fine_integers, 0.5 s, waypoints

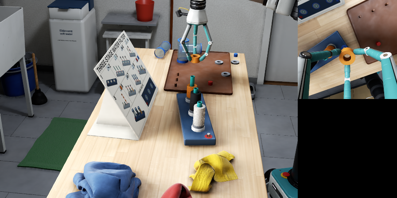R 551 -113 1007, -1 0 -100, -95 -31 1, 35, tips 0 -24 199, 20 12 199, -21 12 199. Base. Camera 1021 1438 1642, -16 -88 -46, -98 18 0
55075,-11289,100746,25397,-18349,-61,3479,0,-2396,19925,2023,1184,19943,-2079,1196,19912,0,0,0

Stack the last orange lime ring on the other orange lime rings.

57922,-3844,99026,25457,-18391,-22,2033,0,-1755,19789,1213,630,19703,-1247,707,19645,-8,-11,0
